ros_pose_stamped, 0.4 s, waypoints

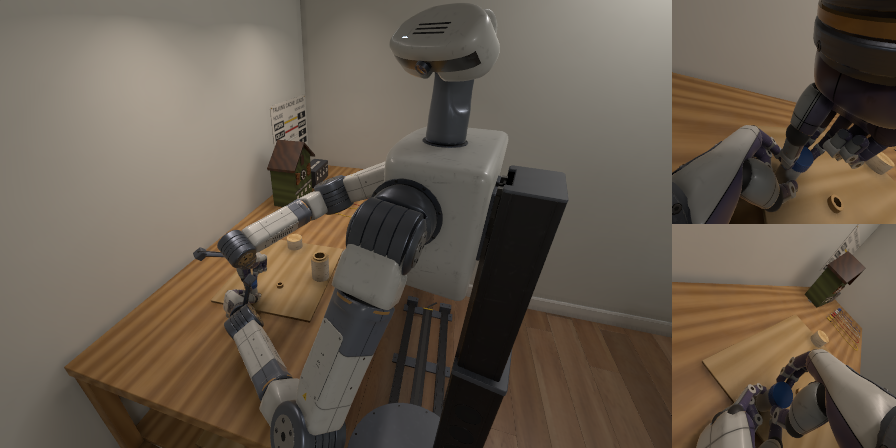R 535 87 77, 1 0 -100, 52 -86 0, 29, tips 14 26 124, 24 70 125, 6 70 125, -10 42 56, -22 42 51. L 534 90 36, 15 -85 -50, -98 -17 1, 14, tips 15 -27 124, 15 -67 125, 7 -45 63, -10 -43 56, -22 -42 51. Base. Camera -70 616 711, 43 -75 -50, -87 -49 -1
right_pose: {position: {x: 0.5347, y: 0.0874, z: 0.0773}, orientation: {x: -0.963, y: -0.269, z: -0.004, w: 0.000}}
right_gripper: {position: 0.0294}
right_thumb: {thumb_x: 0.0144, thumb_y: 0.0256, thumb_z: 0.1236}
right_index: {index_x: 0.0239, index_y: 0.0696, index_z: 0.1249}
right_middle: {middle_x: 0.0062, middle_y: 0.0703, middle_z: 0.1246}
right_ring: {ring_x: -0.0097, ring_y: 0.0424, ring_z: 0.0559}
right_little: {little_x: -0.0221, little_y: 0.0419, little_z: 0.0509}
left_pose: {position: {x: 0.5344, y: 0.0903, z: 0.0355}, orientation: {x: 0.665, y: -0.556, z: 0.381, w: 0.323}}
left_gripper: {position: 0.0143}
left_thumb: {thumb_x: 0.0154, thumb_y: -0.0269, thumb_z: 0.1239}
left_index: {index_x: 0.0155, index_y: -0.0667, index_z: 0.1249}
left_middle: {middle_x: 0.0067, middle_y: -0.0455, middle_z: 0.0626}
left_ring: {ring_x: -0.0103, ring_y: -0.0430, ring_z: 0.0560}
left_little: {little_x: -0.0220, little_y: -0.0418, little_z: 0.0507}
base: {forward: 0.0000, left: 0.0000, turn_left: 0.000}

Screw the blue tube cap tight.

right_pose: {position: {x: 0.5343, y: 0.0863, z: 0.0791}, orientation: {x: -0.877, y: -0.481, z: -0.001, w: -0.001}}
right_gripper: {position: 0.0411}
right_thumb: {thumb_x: 0.0141, thumb_y: 0.0183, thumb_z: 0.1238}
right_index: {index_x: 0.0240, index_y: 0.0765, index_z: 0.1249}
right_middle: {middle_x: 0.0061, middle_y: 0.0767, middle_z: 0.1247}
right_ring: {ring_x: -0.0098, ring_y: 0.0425, ring_z: 0.0573}
right_little: {little_x: -0.0214, little_y: 0.0409, little_z: 0.0528}
left_pose: {position: {x: 0.5344, y: 0.0909, z: 0.0358}, orientation: {x: 0.665, y: -0.556, z: 0.381, w: 0.323}}
left_gripper: {position: 0.0000}
left_thumb: {thumb_x: 0.0173, thumb_y: -0.0495, thumb_z: 0.1164}
left_index: {index_x: 0.0183, index_y: -0.0445, index_z: 0.1174}
left_middle: {middle_x: 0.0068, middle_y: -0.0447, middle_z: 0.0633}
left_ring: {ring_x: -0.0104, ring_y: -0.0432, ring_z: 0.0559}
left_little: {little_x: -0.0216, little_y: -0.0418, little_z: 0.0507}
base: {forward: -0.0001, left: 0.0001, turn_left: 0.000}
